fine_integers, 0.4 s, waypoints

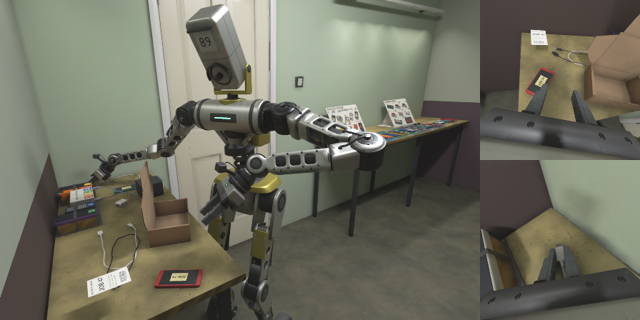R 221 -837 15, 45 -65 -62, -82 -57 0, 15. L 383 120 154, 54 -54 -64, -71 -71 0, 46. Base. Camera 892 573 523, -80 -52 -29, -53 85 -3
22149,-83746,1533,22254,-11660,10772,1518,38271,11963,15449,23874,-9882,11126,4631,0,0,0

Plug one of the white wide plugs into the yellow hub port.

19533,-81601,6228,22479,-11413,10847,0,38275,11952,15446,23876,-9881,11122,4631,10,-3,4
